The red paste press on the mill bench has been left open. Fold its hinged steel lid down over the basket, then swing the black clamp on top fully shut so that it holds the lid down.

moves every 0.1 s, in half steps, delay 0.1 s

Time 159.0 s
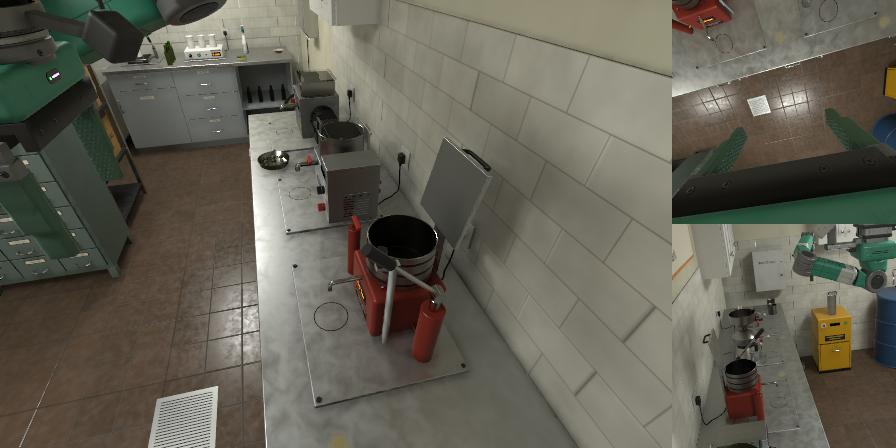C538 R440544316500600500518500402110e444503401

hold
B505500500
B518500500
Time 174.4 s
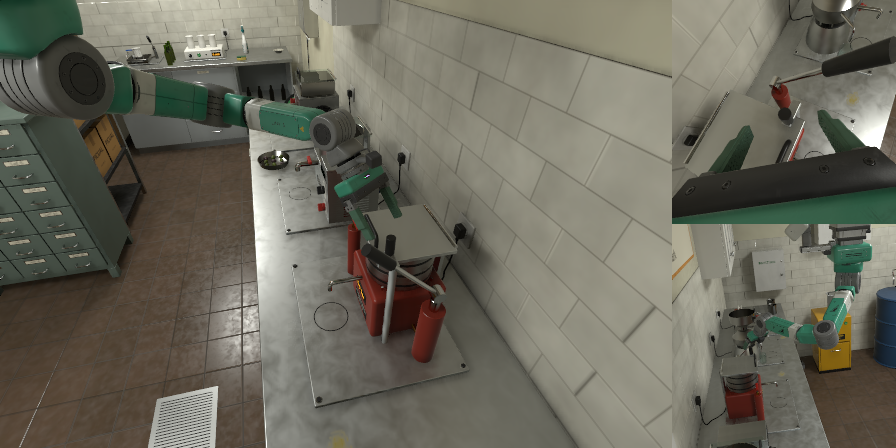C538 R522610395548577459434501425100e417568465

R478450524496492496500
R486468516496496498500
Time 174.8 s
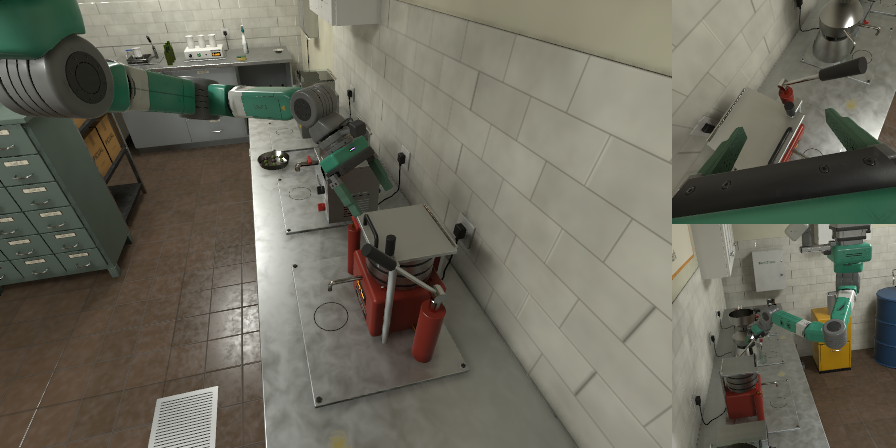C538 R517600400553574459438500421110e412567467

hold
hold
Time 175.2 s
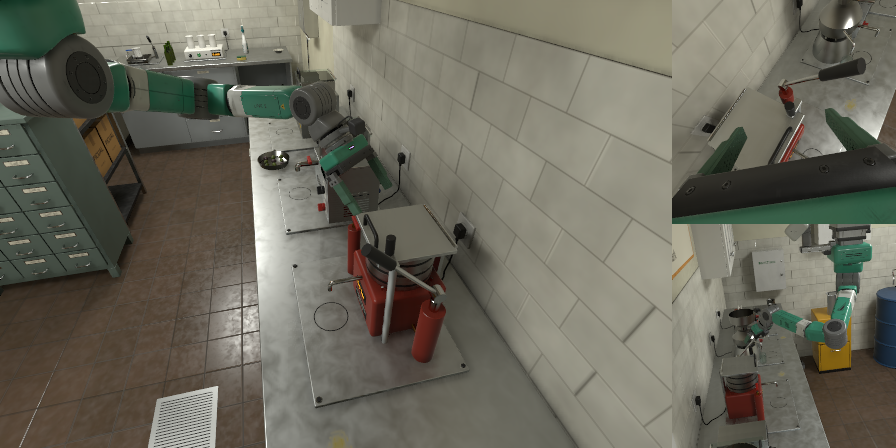C538 R518600400553574459438500421110e412567467

hold
hold
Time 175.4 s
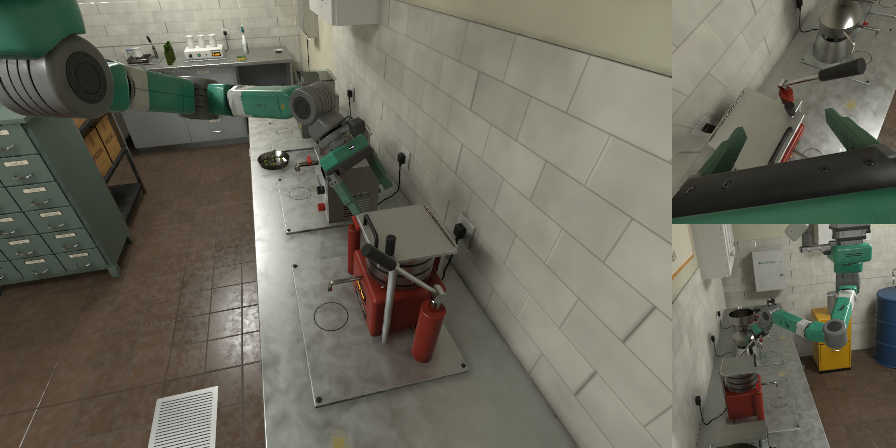C538 R518600400553574459438500421110e412567467

hold
hold
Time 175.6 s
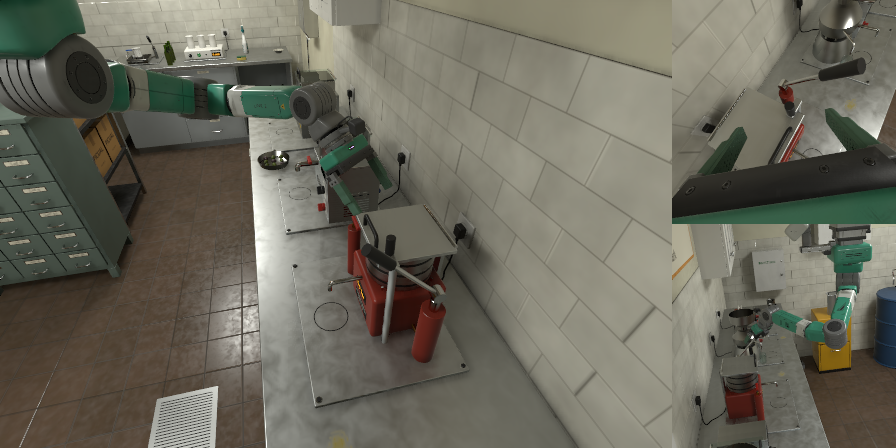C538 R518600400553574459438500421110e412567467

hold
hold
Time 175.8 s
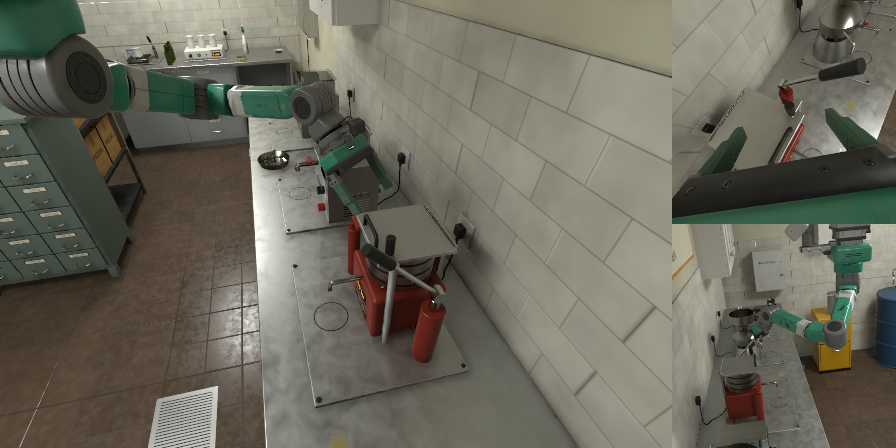C538 R518600400553574459438500421110e412567467

done
